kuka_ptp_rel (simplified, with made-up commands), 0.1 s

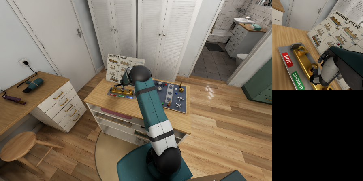R joints 1 51 86 4 10, 722 9 59, 4 11 -99, 99 -16 3, 15, tips 17 26 106, 17 68 108, 6 44 74. Torso joints 659. Base. Head -21 46. Camera -9 144 774, 66 -25 -71, -37 -93 -1

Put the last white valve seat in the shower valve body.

PTP_REL {A1 1.77, A2 -2.09, A3 2.33, A4 -0.21, A5 -0.21}
GRIP(15.9)
